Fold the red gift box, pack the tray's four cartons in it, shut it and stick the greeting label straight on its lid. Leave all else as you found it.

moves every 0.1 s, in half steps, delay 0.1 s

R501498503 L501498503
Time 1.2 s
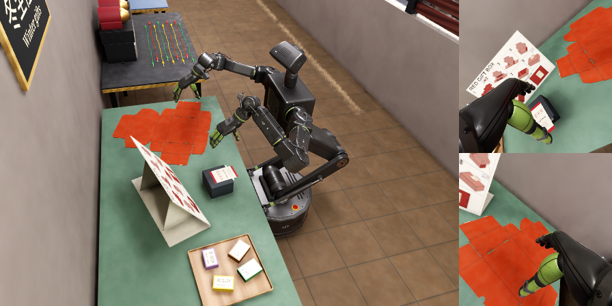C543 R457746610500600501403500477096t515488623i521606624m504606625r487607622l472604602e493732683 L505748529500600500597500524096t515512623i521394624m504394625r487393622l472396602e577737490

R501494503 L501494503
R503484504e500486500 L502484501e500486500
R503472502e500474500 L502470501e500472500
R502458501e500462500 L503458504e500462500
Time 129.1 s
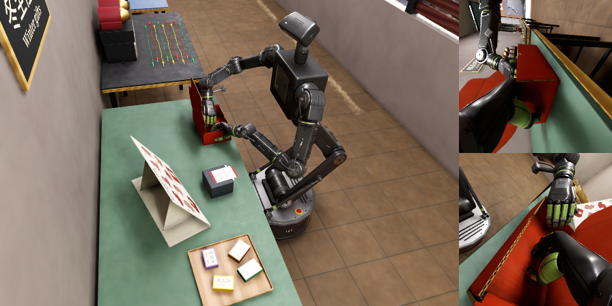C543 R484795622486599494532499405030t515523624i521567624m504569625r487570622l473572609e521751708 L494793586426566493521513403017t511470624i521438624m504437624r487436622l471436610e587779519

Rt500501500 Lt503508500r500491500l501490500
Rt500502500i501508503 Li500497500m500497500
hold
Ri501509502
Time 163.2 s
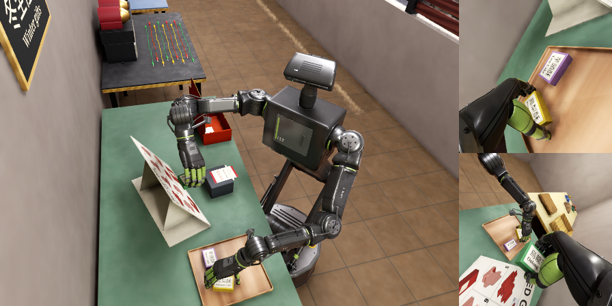C543 R476718447483598488557500418051t516515624i521582625m504579626r488578622l473578609e463706535 L506796389499598480600500495089t515505624i521401626m504399625r488399622l472400605e598756425

Lt500494500i500504500m500506500r500504500
Lt500493500i500505500m500506500r500504500l500501501
Lt500494500i500504500m500505500r500504500
Lt500494500i500504500m500505500r500504500l500497499
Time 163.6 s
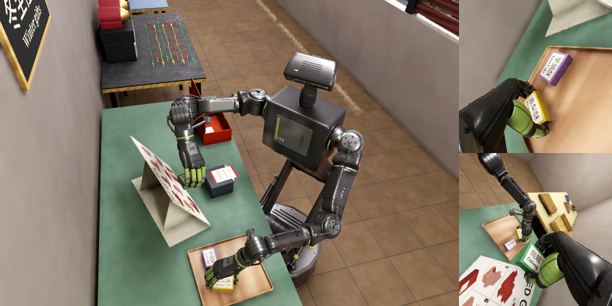C543 R476718447483598488557500418051t516515624i521582625m504579626r488578622l473578609e463706535 L505796389499598480600500495074t515496624i521407626m504407625r488404622l472403606e598756425

Lt500494500i500504500m500505500r500504500
Lt500499500i501500500m499500500r500505500l500499500
Lt500494500i500501500m500501500r500506500l500498499
Lt500490500i500503500m500502500l500499500
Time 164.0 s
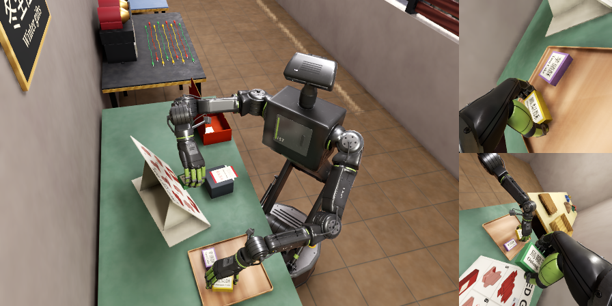C543 R476718447483598488557500418051t516515624i521582625m504579626r488578622l473578609e463706535 L505796389499598480600500495072t515495624i521408625m504408625r488409622l472401605e598756425

Lt500486500i500506500m500503500r500501500l500501500
Li500505501m500503500l500499500
Lt500487500i500507501m500505500l500497499
Ll500496498
Lt499488500l500499499
Lr500502500l500501501
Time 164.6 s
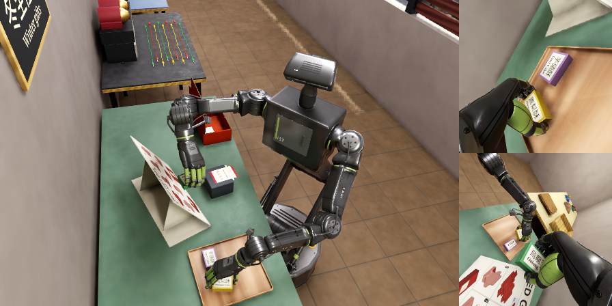C543 R476718447483598488557500418051t516515624i521582625m504579626r488578622l473578609e463706535 L505796389499598480600500495069t516493624i521409626m504409625r488409622l472398604e598756425

hold
Ll500501501
Ll500499500
hold
Ll500501500
Ll500499499
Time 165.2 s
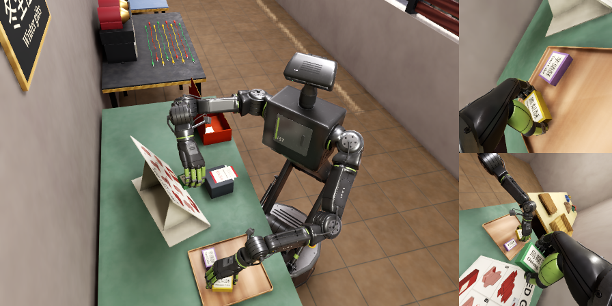C543 R476718447483598488557500418051t516515624i521582625m504579626r488578622l473578609e463706535 L505796389499598480600500495069t515493625i521409626m504409625r488409622l472399604e598756425

Ll500497498
Ll500513505
hold
L503498499
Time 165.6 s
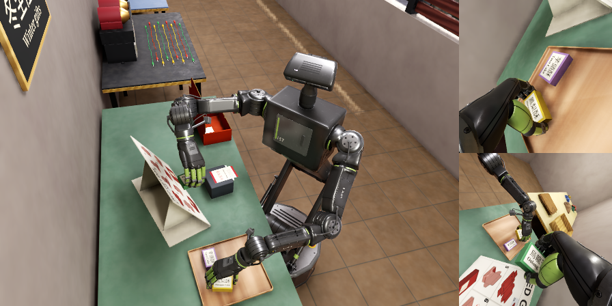C543 R476718447483598488557500418051t516515624i521582625m504579626r488578622l473578609e463706535 L505796389499598480600500495069t515493625i521409626m504409625r488409622l472410608e598756425

hold
hold
hold
R503460502 L503456499
R504420500 L503416502
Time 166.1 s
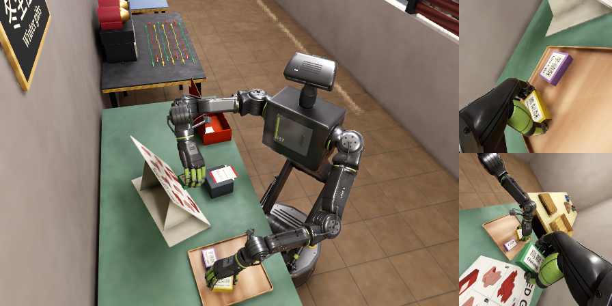C543 R476718447483598488557500418051t516515624i521582625m504579626r488578622l473578609e463705534 L506796389499598480600500495069t515493625i521409626m504409625r488409622l472413609e598755425

R504400500 L509396505
R503404502500500500500t500511499m500493498 L516402509
R503404502 L527406513
R503412502e524440477 L539412520
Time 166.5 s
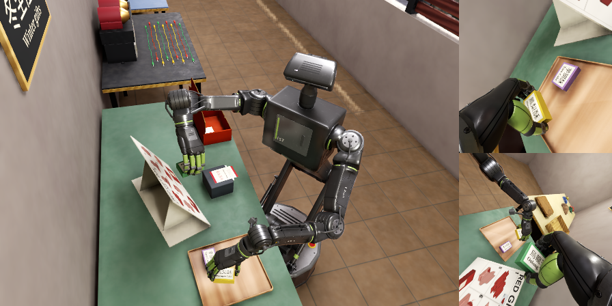C543 R476700446483598488557500418051t516515624i521582625m504579625r488578622l473578609e466697530 L507778390499598479600500495069t515493625i521409626m504409625r488409622l472413609e598750421

R503442502 L552418527
L558424531
L560428532
L560428532
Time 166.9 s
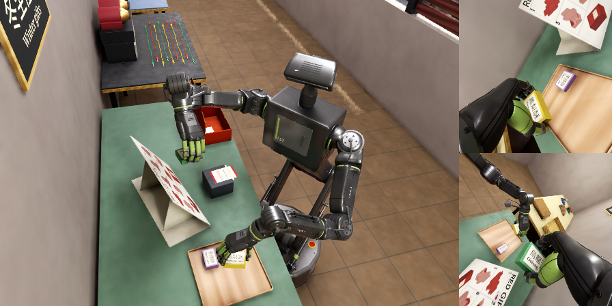C543 R477688447483598488557500418051t516515624i521582625m504579625r488578622l473578609e469688527 L518758395498598479600501495069t515493625i521409626m504409625r488409622l472413609e607746416

R502498501 L560426532
L557430530
Rt498511499 L535456520
L514484508
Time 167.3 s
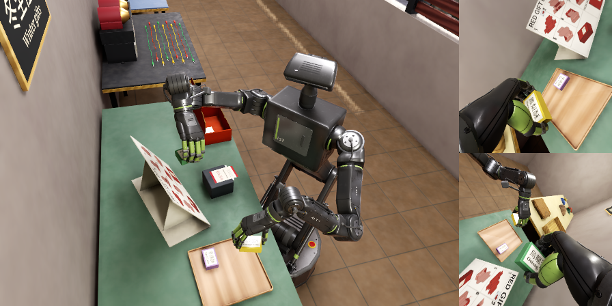C543 R477688446483598488557500418051t516515624i521582625m504579625r488578622l473578609e469688527 L530744402498598479600501495069t515493625i521409626m504409625r488409622l472413609e612743413

hold
hold
L499498502
hold
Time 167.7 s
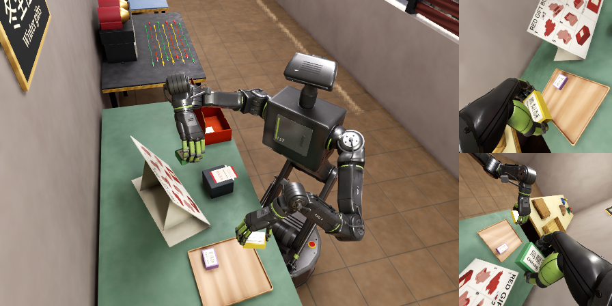C543 R476688446483598488557500418051t516515625i521582625m504579625r488578622l473578609e469688527 L530743402499598479600500495069t515493625i521409626m504409625r488409622l472413609e612743413

hold
L500496504
R501498503
hold
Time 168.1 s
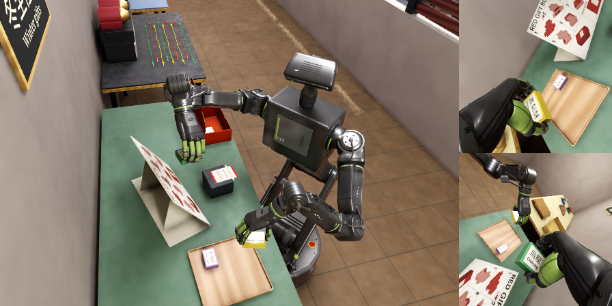C543 R477688446482598488557500418051t516515625i521582625m504579625r488578622l473578609e469688527 L530743402499598479600500495069t515493625i521409626m504409625r488409622l472413609e611742413

L502498501
hold
Li499506500m501504500 B499498497
B495493488
B490486475
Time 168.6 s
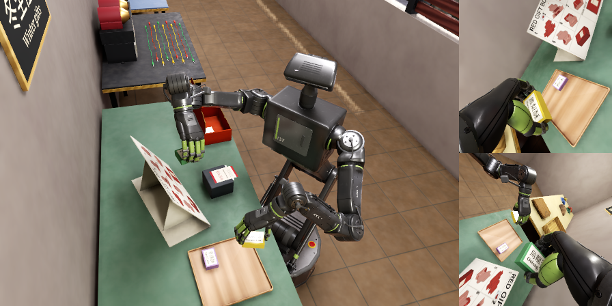C543 R475688448482598489556501417051t516515625i521582625m504579625r488578622l473578609e469688530 L528744403498598480600500494069t515493625i520409626m504409625r488409622l472413609e609742414

B485478462
B480472450
B475466440
R502498505498500499500 B471462432
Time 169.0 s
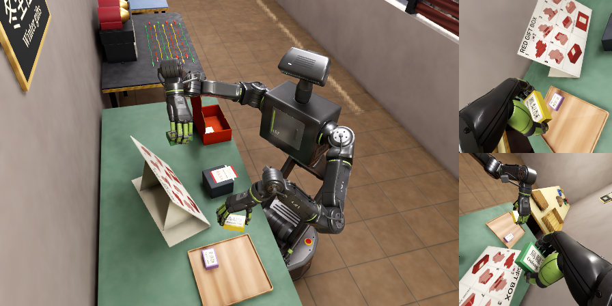C543 R462688479481598491543500410051t516515625i521582625m504579625r488578622l473578609e467688561 L508743427496598480598500480069t515493625i520409626m505409625r488409622l472413609e590742426

B469460427
B468459424
B468458423
Rt497511499m501493499 B469459426
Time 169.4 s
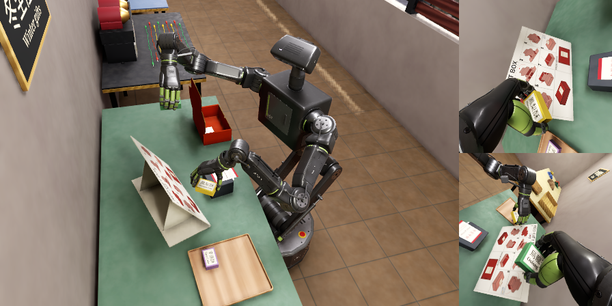C543 R451688524480598494525500403051t516515625i521582625m504579625r488578622l473578609e470688596 L486743464492598481592500461069t515493625i520409626m505409625r488409622l472413609e570742443

B470461430
B474465437
B478470446
B482476456
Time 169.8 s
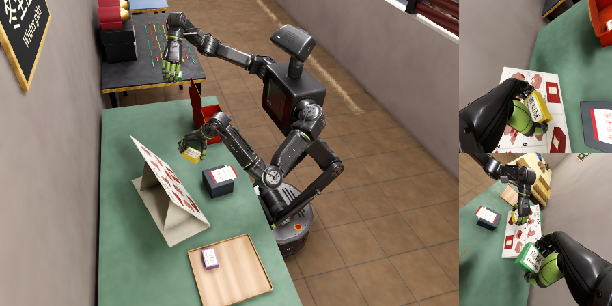C543 R449688572479598498505499400051t515514625i521581625m504579625r488578622l473578609e483688640 L471743506488598483582500443069t515493625i520409626m505409625r488409622l472413609e548742470

B487483469
Rt499512498 B493490482
R501498494
hold
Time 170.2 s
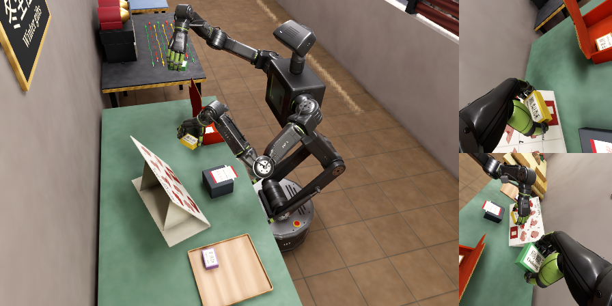C543 R451688591479598500497499400051t515515625i521581625m504579625r488578622l473578609e492688659 L468743523487598484578500437069t515493625i520409626m505409625r488409622l472413609e540743484

hold
hold
hold
hold
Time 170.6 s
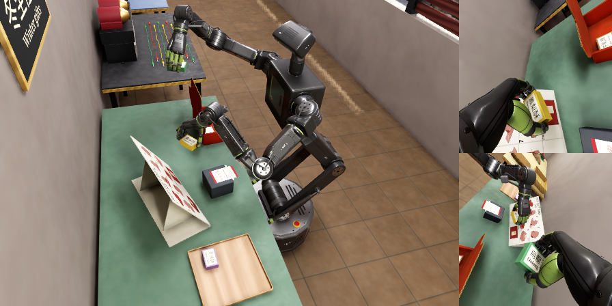C543 R451688590479598500497500400051t515515624i521581625m504579625r488578622l473578609e492688659 L468743522487598484578500437069t515493625i520409626m505409625r488409622l472413609e540742484

Rt500511499i499499500
hold
hold
hold
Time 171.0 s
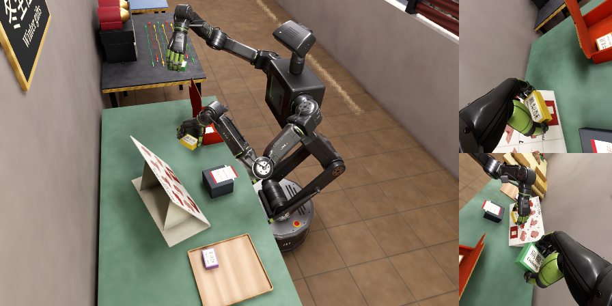C543 R451688590479598500497500400051t516515625i520582625m504579625r488578622l473578609e493688659 L468743523487598484578500437069t515493625i520409626m505409625r488409622l472413609e540742484

L539510524500506500500
L575522549500512500500
L591530558500514500500
L591530558500514500500
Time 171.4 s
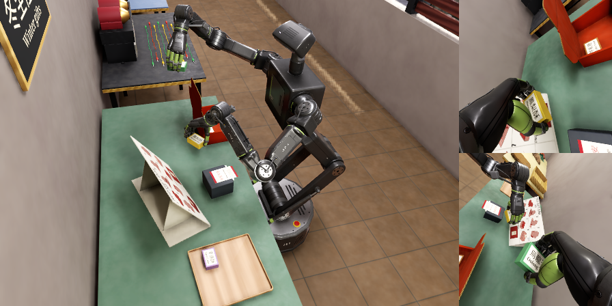C543 R451688590479598500497500400051t516515625i520582625m504579625r488578622l473578609e493688659 L478746529486598485574500433069t515493625i520409626m505409625r488409622l472413609e543746483

L589530557501514498500
L587530561501514498500
L583530565500514500500
L575528570500516500500
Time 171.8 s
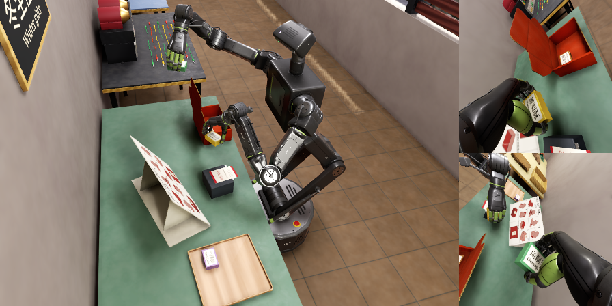C543 R451688590479598500497500400051t516515625i520582625m504579625r488578622l473578609e493688659 L498754544484598486566500425069t515493625i520409626m505409625r488409622l472413609e550755483

L554526583501516498500
L529524595501516498500
L505522601500516500500
L489518604500514500500e452514581
